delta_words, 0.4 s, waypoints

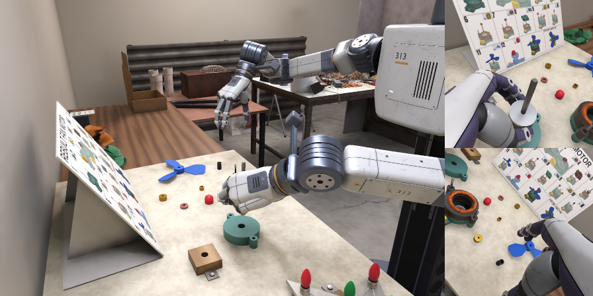R 32 301 955, 0 100 0, -72 -1 -69, 96, tips 16 -11 123, 24 104 125, 6 105 126, -10 40 66, -22 39 60. L 38 356 589, -5 76 65, 100 0 8, 36, tips 14 -21 124, 24 -72 125, 6 -72 125, -10 -42 56, -22 -41 51. Base. Camera 462, -1 38 92, 100 2 0

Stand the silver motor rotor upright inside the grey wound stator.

R right 0t500500501i500499500m500501500r500500500l500500499 L left 4 down 22 away 6 tipaway 6 tipleft 1 close 15t503466488i498518495m499518494r500500501l500500500 B500500500
